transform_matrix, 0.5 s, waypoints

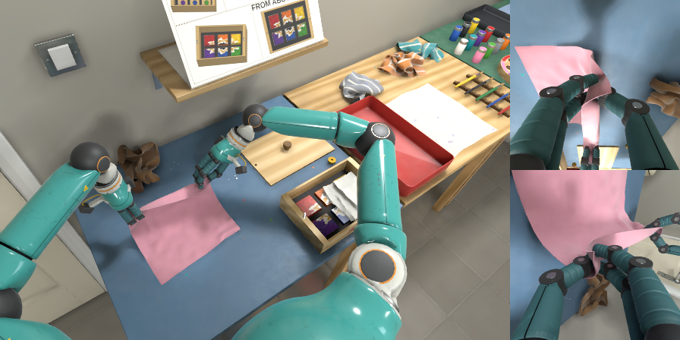R 566 -86 104, 6 71 -70, -8 71 70, 0, tips 0 -3 145, 12 5 146, -12 1 147. L 564 107 106, 0 -14 -99, 100 0 0, 0, tips 0 2 145, 12 -4 147, -12 -3 147. Base. Camera 31 131 862, 50 -37 -78, -56 -83 3
right matrix: -0.995 -0.080 0.058 0.566 -0.015 0.706 0.708 -0.086 -0.097 0.704 -0.704 0.104; gripper: 0.000; thumb: 0.000 -0.003 0.145; index: 0.012 0.005 0.146; middle: -0.012 0.001 0.147
left matrix: 0.001 1.000 -0.004 0.564 0.991 -0.001 -0.135 0.107 -0.135 -0.004 -0.991 0.106; gripper: 0.000; thumb: 0.000 0.002 0.145; index: 0.012 -0.004 0.147; middle: -0.012 -0.003 0.147
base: 0.000 0.000 0.000

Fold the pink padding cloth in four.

right matrix: -0.995 -0.079 0.059 0.566 -0.014 0.707 0.707 -0.085 -0.097 0.703 -0.704 0.102; thumb: 0.000 0.021 0.130; index: 0.012 -0.014 0.137; middle: -0.012 -0.017 0.136
left matrix: 0.000 1.000 -0.002 0.565 0.991 0.000 -0.135 0.108 -0.135 -0.002 -0.991 0.105; thumb: 0.000 -0.022 0.130; index: 0.012 0.016 0.136; middle: -0.012 0.016 0.137
